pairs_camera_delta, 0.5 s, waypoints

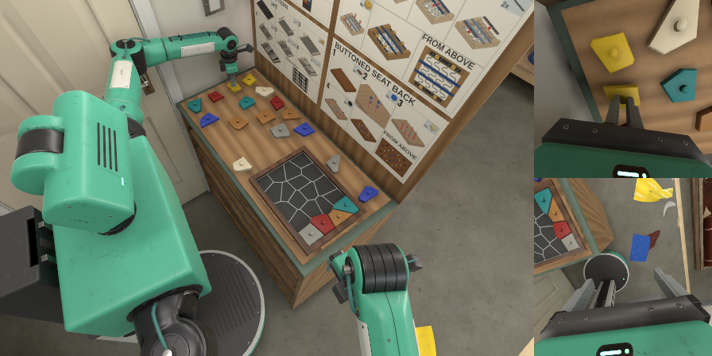R 169 243 628, 2 51 86, 44 77 -47, 110. L -151 -427 1324, 2 52 86, 22 83 -51, 13. Base. Camera 965, -2 -51 -86

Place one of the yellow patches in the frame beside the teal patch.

R: position x=+0 y=+0 z=-1 rotation rx=+0.1 ry=+0.0 rz=+0.0 | L: position x=+37 y=+23 z=-68 rotation rx=-0.1 ry=-4.5 rz=-7.7 grip=-12 | base forward=+0 left=+0 turn_left=+0.0
